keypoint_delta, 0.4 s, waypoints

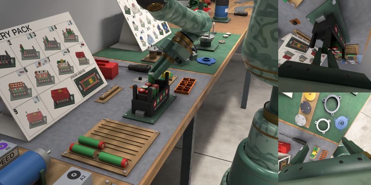R 193 263 1294, 0 100 0, 98 0 20, 110. L 48 370 930, -66 71 -26, 37 0 -93, 20. Base. Camera 467, 0 42 91, 100 0 0

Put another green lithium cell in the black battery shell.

R500500500 L500524500498500507504500492 B500500500
